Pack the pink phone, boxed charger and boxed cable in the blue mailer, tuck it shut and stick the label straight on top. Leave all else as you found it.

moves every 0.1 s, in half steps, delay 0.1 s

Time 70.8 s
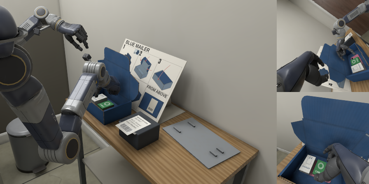C528 R468623493469587538577500564051t515501625i515592625m506544574r490541566l478539560e449615388 L439583525554584506427544552017t515475624i515431625m506457574r490460566l479461560e344597502

R499498497
hold
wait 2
R502486484503482488500t500508500i500492500 L507500498504508501500
R505474470505466476500t500511500i500489500 L513504501510514502500
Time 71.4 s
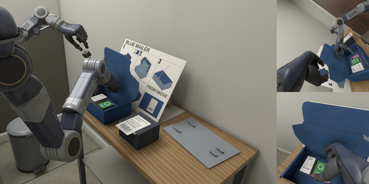C528 R468622493469587538577500564051t515501625i515592625m506544574r490540566l479539559e449615388 L439583525554584506427544552017t515475624i515431625m506457574r490460566l479461560e344597502

R507470466507460472500t500511500i500489500 L517504500512516503500
R507470466507460472500t500510500i500489500 L515504500510516502500
R509468467504460474500t500510500i500488500 L515504500511516500500
R511468468504460474500t500509500i500493500 L514504501511516500500
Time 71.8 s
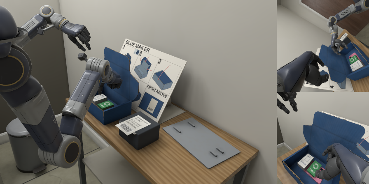C528 R470616486477591534555483582033t515513625i515579626m506544574r490540566l479539559e449616383 L442585525554584506433538563017t515475624i515431625m506457574r490460566l479461560e347594506

R512470470507460472500t500508500i500494500 L516504502510516502500
R513470473507460472500t500501499i500494499r500500499 L514504501510516502500
R515470474504460474500t500501500i500497500r499500500 L514504501511516500500
R517470472504460474500t500503499i500496499r500500499 L514504501511516500500
